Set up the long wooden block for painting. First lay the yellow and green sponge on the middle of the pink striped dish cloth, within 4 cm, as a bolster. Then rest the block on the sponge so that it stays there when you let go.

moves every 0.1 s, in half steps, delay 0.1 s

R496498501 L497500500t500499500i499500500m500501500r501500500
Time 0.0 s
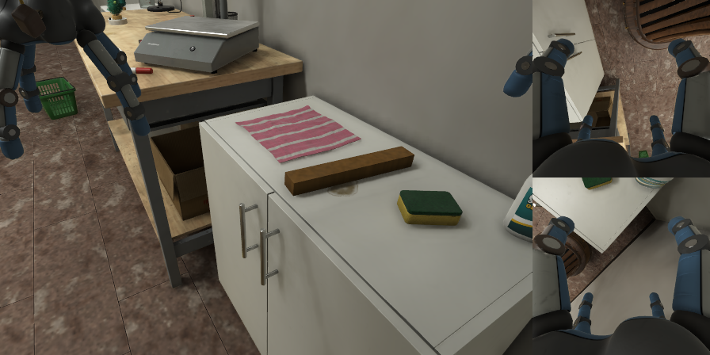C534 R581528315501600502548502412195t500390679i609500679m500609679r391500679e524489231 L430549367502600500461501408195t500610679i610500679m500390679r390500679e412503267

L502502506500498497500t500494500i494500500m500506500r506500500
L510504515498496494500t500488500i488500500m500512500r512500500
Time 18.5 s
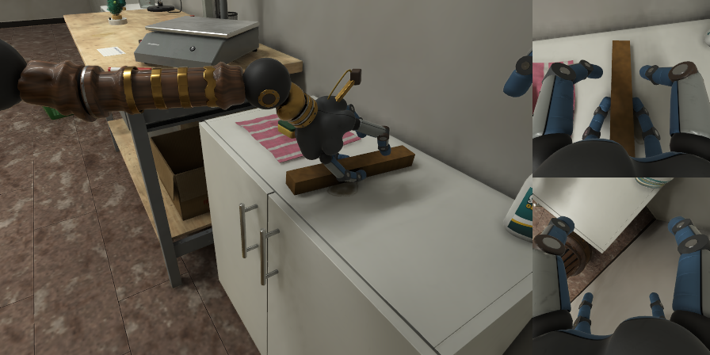C534 R581528315500600502548502412195t500390679i609500679m500609679r391500679e524489231 L549590404571565528568446451076t500557679i557500679m502462683r459502684e395535370

L497496500m496506498
Lm496505498r507497498
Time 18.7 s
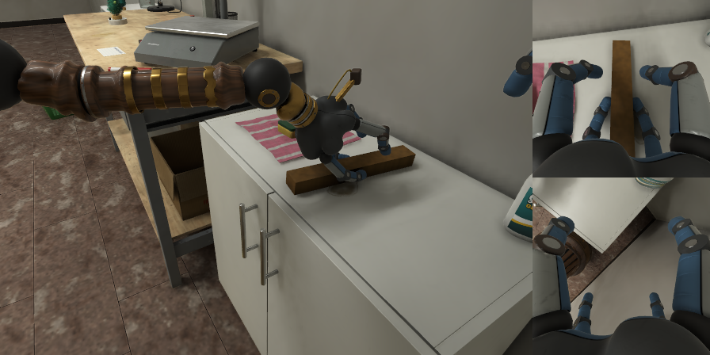C534 R581528315500600502548502412195t500390679i609500679m500609679r391500679e524489231 L549590404571565528568446451075t500557679i557500679m502462683r459502684e395535370

L497496500
hold
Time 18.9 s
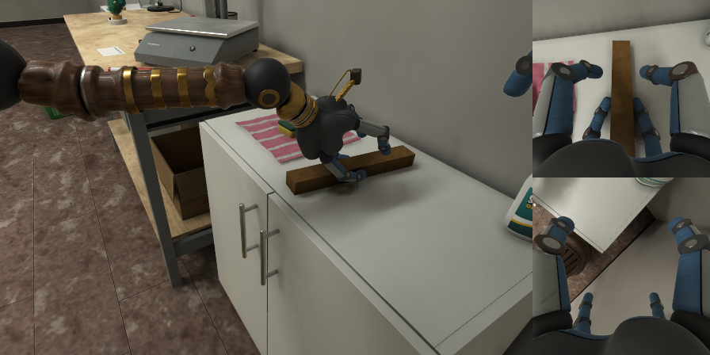C534 R581528315500600502548502412195t500390679i609500679m500609679r391500679e524489231 L549590404571565528568446451076t500557679i557500679m501461684r459502684e395535370

L497496500
hold
L497492500
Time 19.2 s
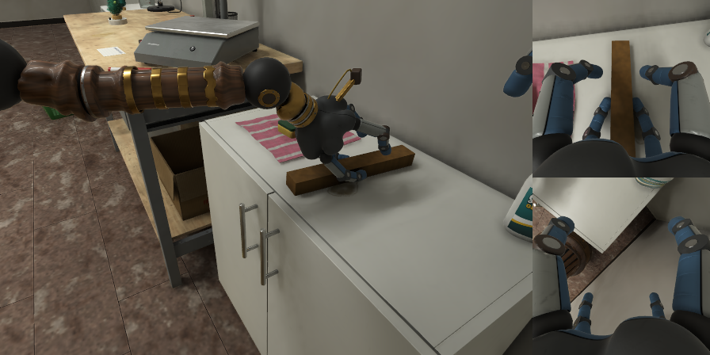C534 R581528315500600502548502412195t500390679i609500679m500609679r391500679e524489231 L549589404571565528568446451076t500557679i557500679m501461683r459501684e395535370

L497482500
L495466503e503496515
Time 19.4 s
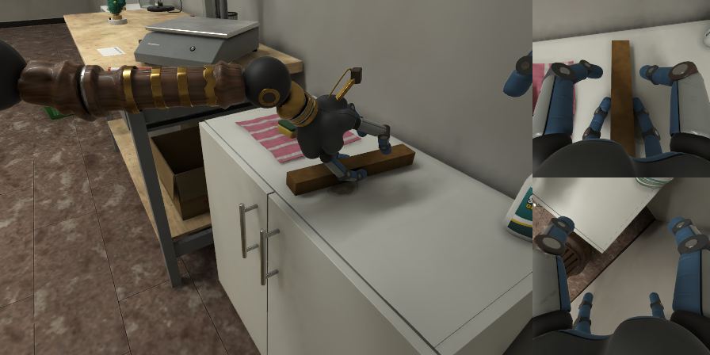C534 R581528315500600502548502412195t500390679i609500679m500609679r391500679e524489231 L549589404571565528568446451077t500557679i557500679m501461684r459501684e395535370

L493448507
L488432521500498500500
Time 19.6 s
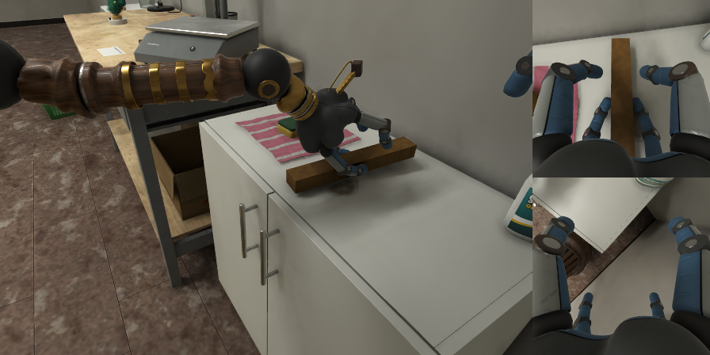C534 R581528315500600502548502412195t500390679i609500679m500609679r391500679e524489231 L549584404571565528568446451077t500557679i557500679m501461684r458501684e395535371

L478426538500494500500
L468432559500490500500
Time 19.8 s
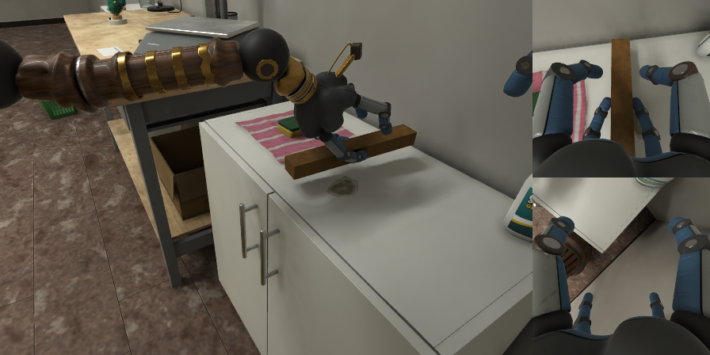C534 R581528315500600502548502412195t500390679i609500679m500609679r391500679e524489231 L547577407571565529569446451077t500557679i557500679m501461683r458501684e394535371

L461450576500488500500e490496521
L454468588500488500500e487496524
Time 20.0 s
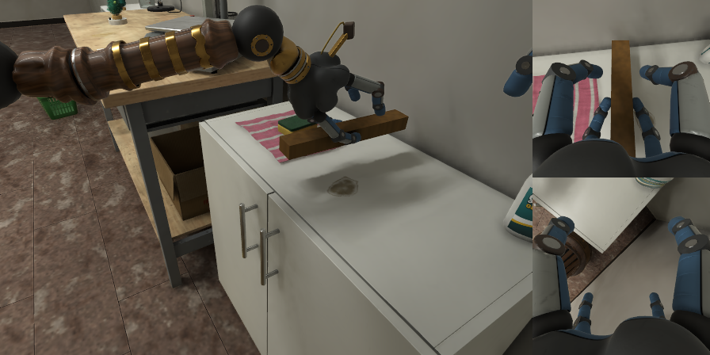C534 R581528315500600502548502412195t500390679i609500679m500609679r391500679e524489231 L544570414569565532571446454077t500557679i557500679m501461683r459501684e393535371

L452482592500486500500e488496518
L452492592500486500500e489496515
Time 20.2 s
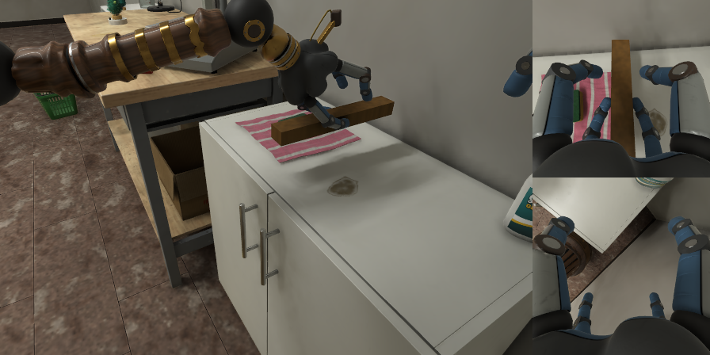C534 R581528315500600502548502412195t500390679i609500679m500609679r391500679e524489231 L539567424568565535573446458077t500557679i557500679m501461683r459501684e391535373

L451500590500486500500e490496517
L451508590500488500500e491496519
